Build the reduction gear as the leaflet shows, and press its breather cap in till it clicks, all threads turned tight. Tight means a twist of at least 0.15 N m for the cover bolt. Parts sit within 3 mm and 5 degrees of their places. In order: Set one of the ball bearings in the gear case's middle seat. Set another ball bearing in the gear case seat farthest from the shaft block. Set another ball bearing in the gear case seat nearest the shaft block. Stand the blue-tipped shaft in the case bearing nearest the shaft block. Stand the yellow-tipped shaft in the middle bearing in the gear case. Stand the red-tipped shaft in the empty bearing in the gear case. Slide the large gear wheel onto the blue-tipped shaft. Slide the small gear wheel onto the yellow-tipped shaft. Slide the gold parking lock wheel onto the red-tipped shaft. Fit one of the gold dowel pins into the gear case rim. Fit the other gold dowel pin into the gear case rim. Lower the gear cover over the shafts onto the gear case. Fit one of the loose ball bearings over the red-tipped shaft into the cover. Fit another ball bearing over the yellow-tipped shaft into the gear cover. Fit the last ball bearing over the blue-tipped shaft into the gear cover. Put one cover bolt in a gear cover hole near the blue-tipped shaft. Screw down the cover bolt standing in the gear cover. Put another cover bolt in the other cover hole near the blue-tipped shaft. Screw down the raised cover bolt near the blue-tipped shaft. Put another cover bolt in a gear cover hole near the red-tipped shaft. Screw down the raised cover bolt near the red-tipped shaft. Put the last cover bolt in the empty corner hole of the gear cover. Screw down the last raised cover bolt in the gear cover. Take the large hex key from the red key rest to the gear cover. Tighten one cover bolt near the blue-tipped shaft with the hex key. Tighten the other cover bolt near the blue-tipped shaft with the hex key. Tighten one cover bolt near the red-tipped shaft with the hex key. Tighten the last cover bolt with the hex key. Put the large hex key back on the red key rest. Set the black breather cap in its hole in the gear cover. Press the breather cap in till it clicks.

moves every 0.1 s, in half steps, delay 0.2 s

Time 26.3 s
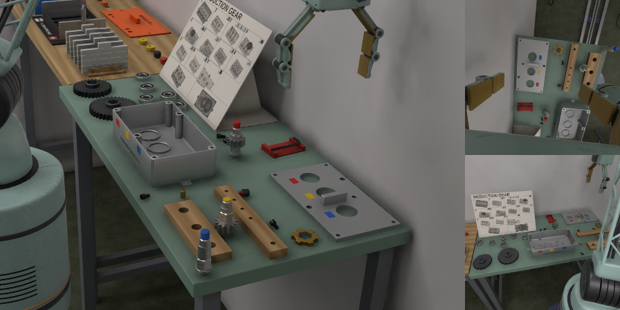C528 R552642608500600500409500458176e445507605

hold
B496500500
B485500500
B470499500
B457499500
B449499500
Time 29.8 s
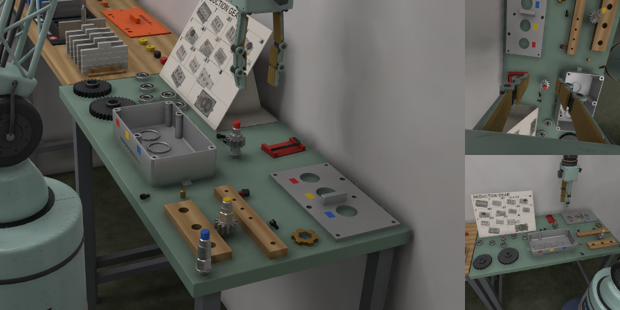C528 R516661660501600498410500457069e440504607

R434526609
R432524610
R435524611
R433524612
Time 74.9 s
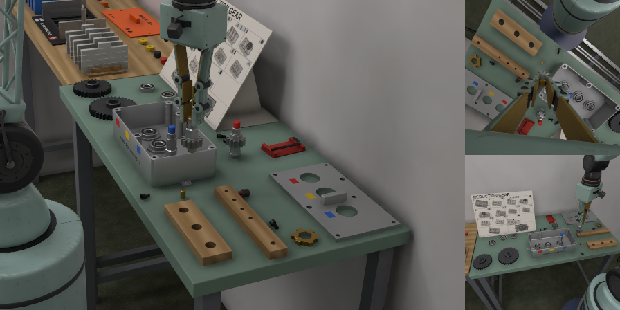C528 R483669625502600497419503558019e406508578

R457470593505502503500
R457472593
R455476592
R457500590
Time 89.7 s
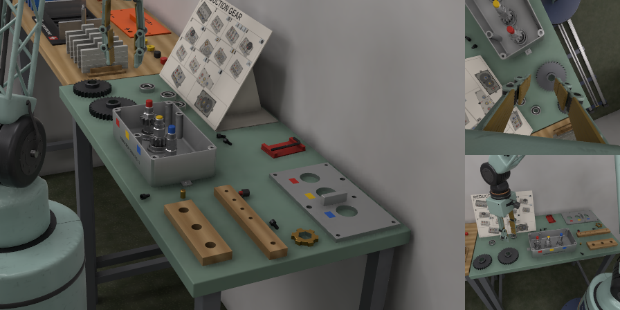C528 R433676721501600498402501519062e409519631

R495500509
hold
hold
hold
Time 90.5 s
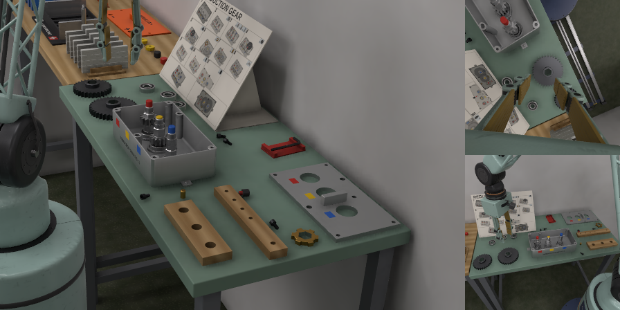C528 R431676724500600500402500519062e410520632

B461500500
B453499500
B446498501
B441499501
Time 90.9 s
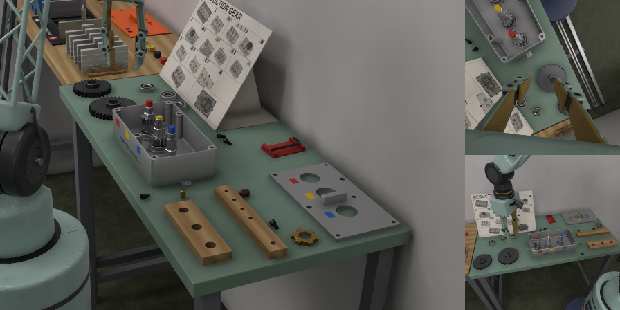C528 R437676712500600499402500519062e416520618

B439499500
B438498500
B439499500
B442499501
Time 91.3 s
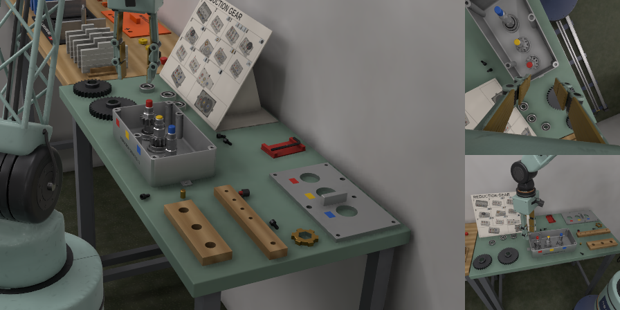C528 R448676689500600500402500518062e428520594

B448499501
B455499500
B462499500
B471500500
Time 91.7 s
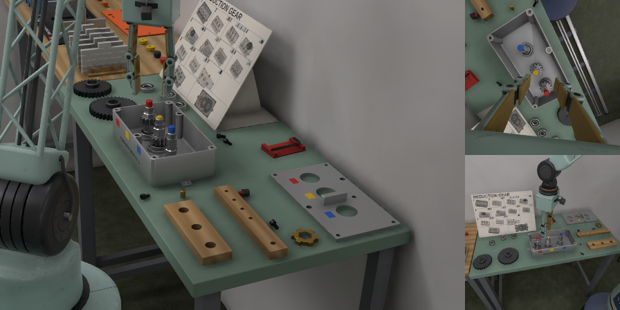C528 R458676669500600500402500518062e436520577

B482500500
B493500500
hold
hold
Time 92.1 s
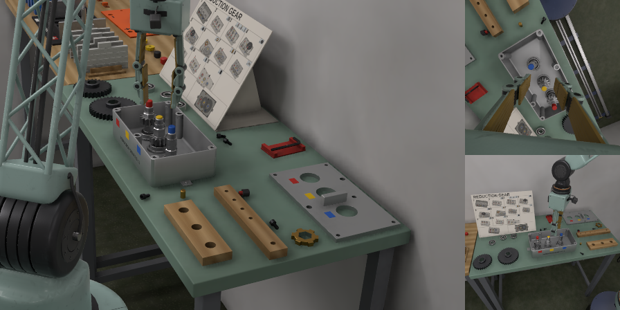C528 R464675656500600500402500518062e442520564

hold
hold
hold
R489502522
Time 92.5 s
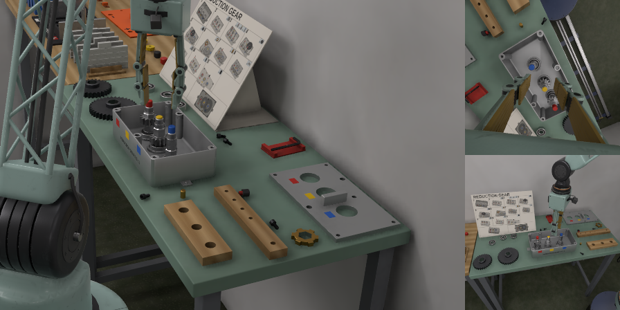C528 R463676657500600500402500518062e442520565

R475506546
R461512567500498500500
R454512580
R449512590500498500500
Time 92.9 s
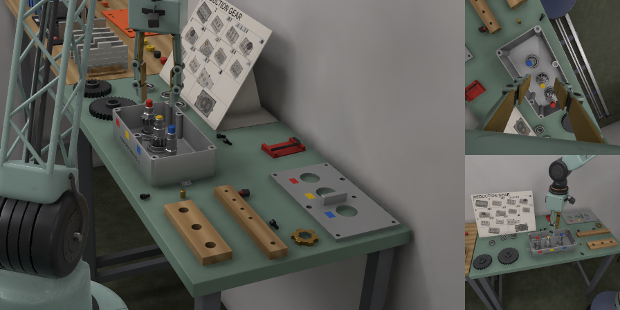C528 R461676662500600500402500518062e442522569

R447514591501496502500
R448514592
R450512591504496502500
R448512592
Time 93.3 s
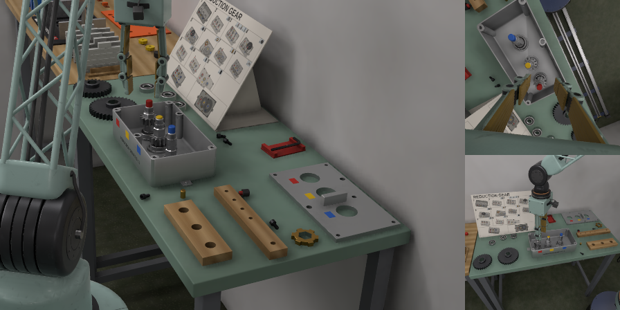C528 R448679683500600498401501516062e437531588

R449512590504496502500
R448514592
R448518592506498501500
R450526588504496502500
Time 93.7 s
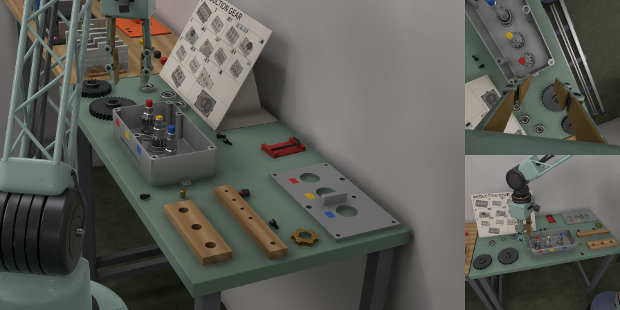C528 R438681700500600498401501514062e433539599

R455536582
R469552561
R479558537506498501500
R492552516
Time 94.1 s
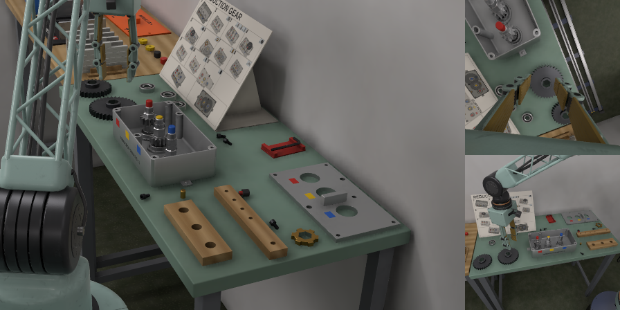C528 R427688721500600497401501512062e427555617

R498538504
R502526499
R502514499
R502506499
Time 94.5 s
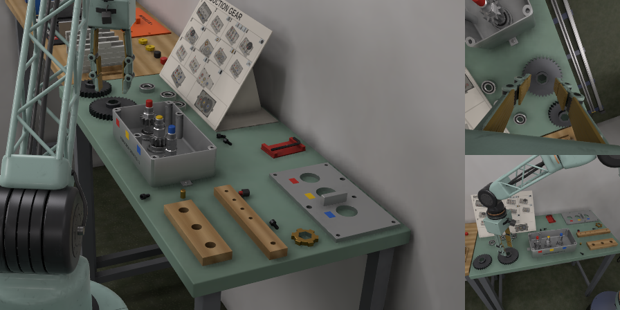C528 R425698724500600499401500511062e426558621

hold
hold
hold
R501516502
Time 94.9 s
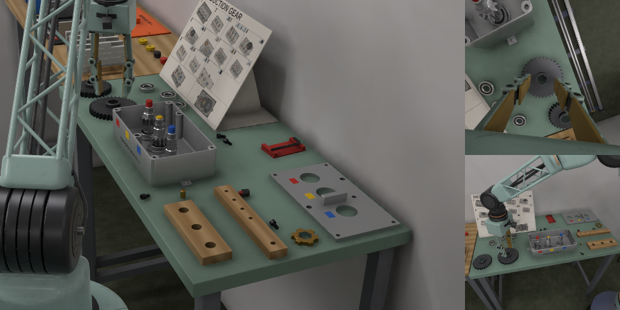C528 R425700724500600500401500511062e426558621

R501532502
R501536502500502500500
R500526500
R500518500
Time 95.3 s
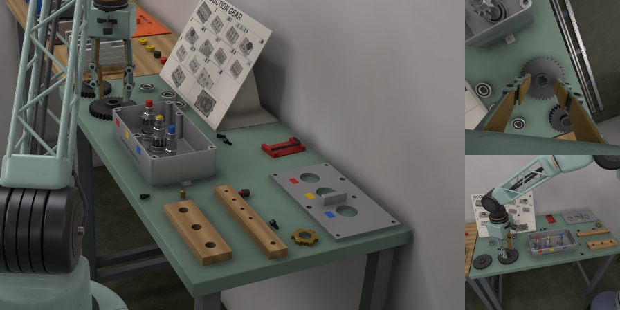C528 R425705724500600500401500511062e426560623

R500512500
hold
hold
hold
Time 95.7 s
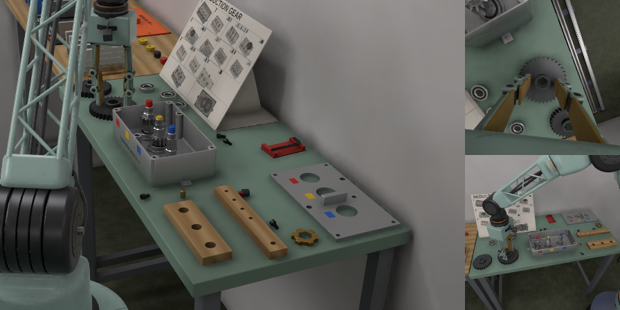C528 R425708724500600500401500512062e426561624

R500500500500500500460
R500500500500500500460
R500500500500500500460
R500500500500500500460
R500500500500500500460
R500500500500500500490
